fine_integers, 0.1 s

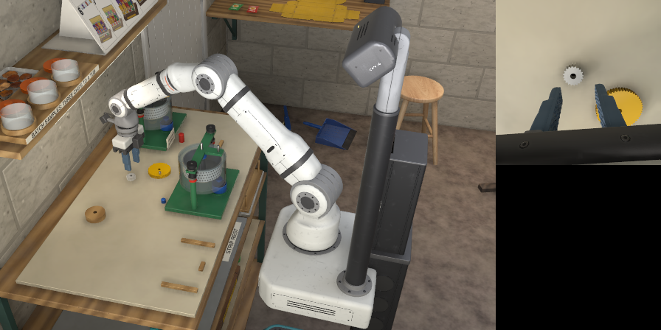R 679 -155 75, 0 -1 -100, -14 -99 1, 39. Base. Camera -54 1167 1166, 20 -78 -60, -97 -26 1
67881,-15472,7486,31233,-2270,31,3878,0,0,0

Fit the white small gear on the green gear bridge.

68562,-15188,6919,31277,-1648,145,3878,3,0,-2
